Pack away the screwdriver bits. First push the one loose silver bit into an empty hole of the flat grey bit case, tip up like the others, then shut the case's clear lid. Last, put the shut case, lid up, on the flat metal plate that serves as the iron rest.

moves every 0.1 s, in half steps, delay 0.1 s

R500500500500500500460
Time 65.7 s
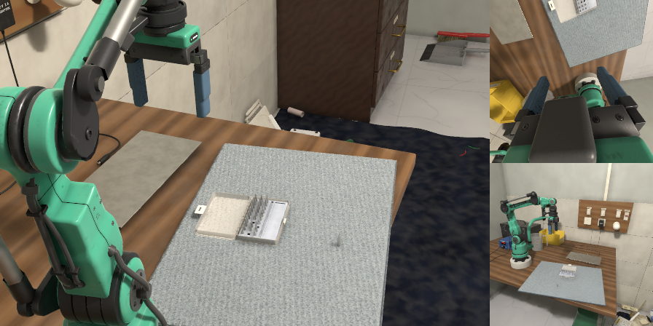C533 R476591416500600500591500458076

R508508502500500500460
R522518503500498500460
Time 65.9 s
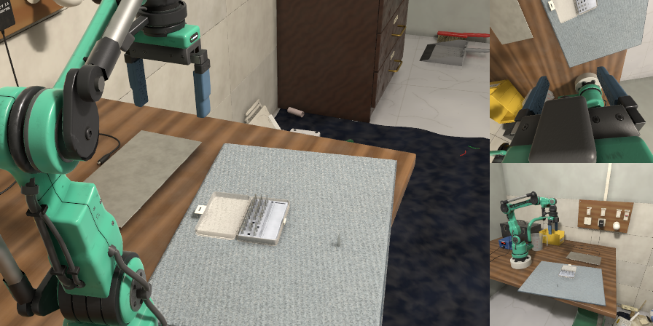C533 R476591416500600500591500458076

R540532504500496500460
R556546508500494500466
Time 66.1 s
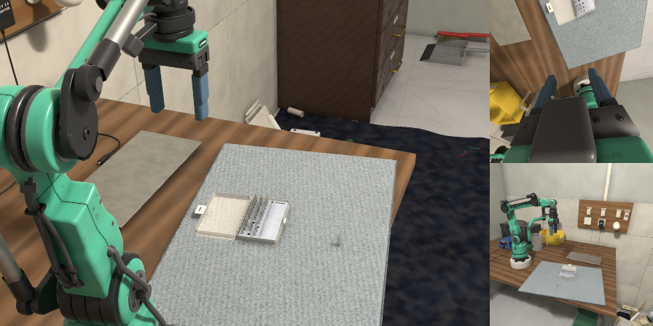C533 R480594416500600500591500459039

R567556510500494500500
R573560512500494500500
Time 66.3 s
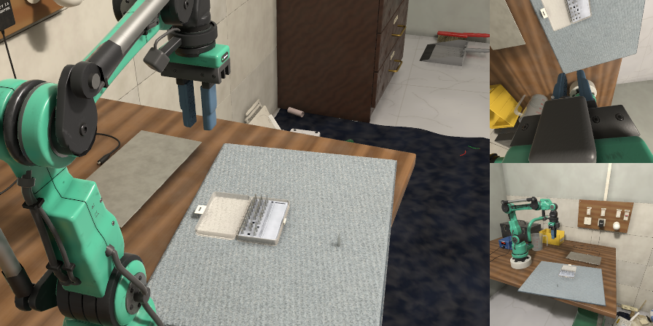C533 R486599417500600500592501461016

R575564512500494498500
R576562510500494498500
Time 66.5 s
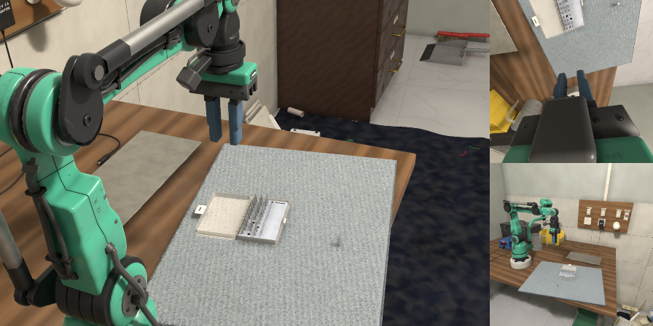C533 R494606419499600500593501463016

R576560510500494500500
R574562510500492500500
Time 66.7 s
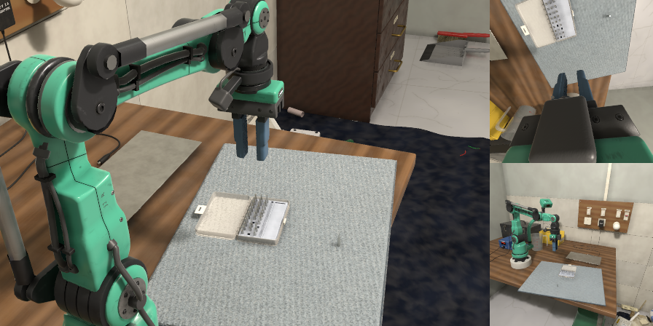C533 R502613420500600500594500465016

R575564512498492500500
R575562512498494498500
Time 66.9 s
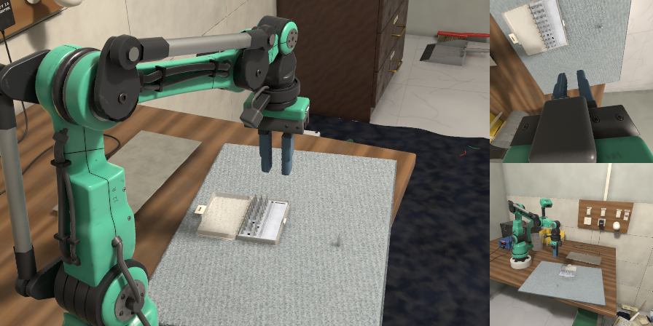C533 R510620421499600500595501468016

R571562511500494498500
R563562509500492500500
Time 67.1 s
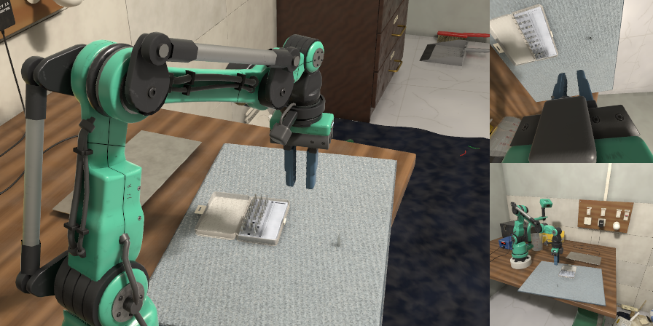C533 R519627422500600500595500470016

R554564507
R544564505
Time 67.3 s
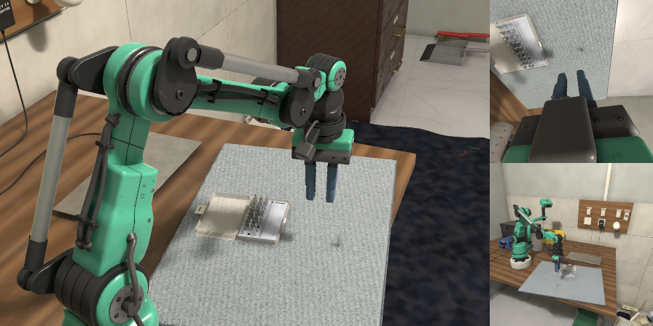C533 R525634423499600499596500473016

R532556505
R520540504
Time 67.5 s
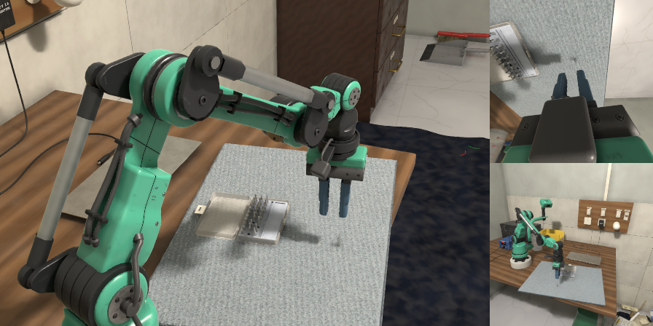C533 R530641423499600499596500473016

R510524502
R502510500
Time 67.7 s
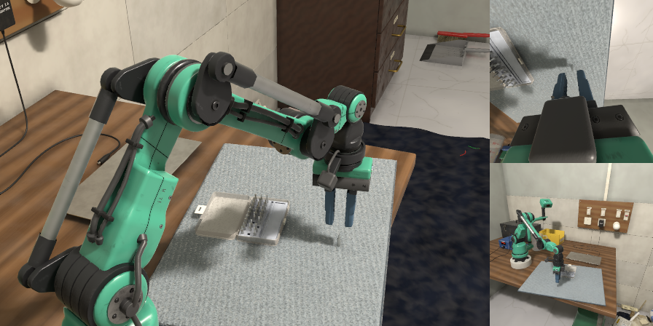C533 R531644424500600500596500473016

R500502500
hold
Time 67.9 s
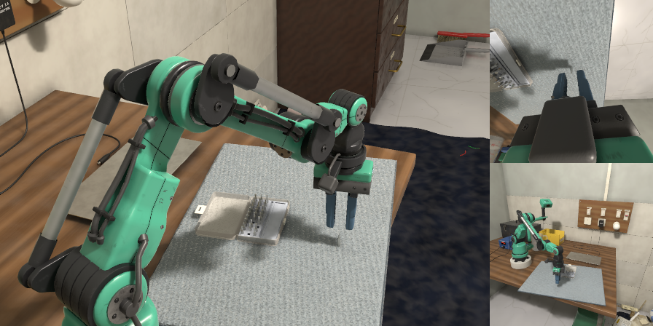C533 R531645424500600500596500473016

hold
R500506502
R500514502
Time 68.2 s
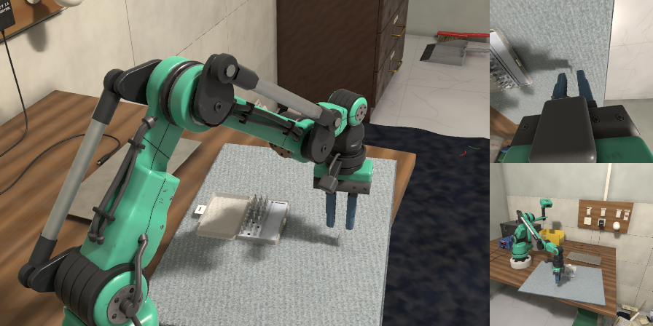C533 R531645424500600500596500473016

R500518502
R500518502
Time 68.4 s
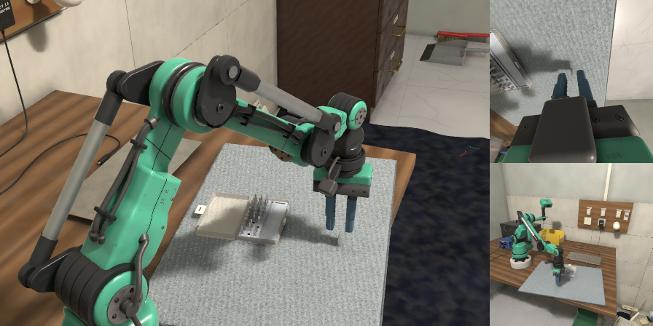C533 R531647424500600500596500473016

R500514500
R500508500
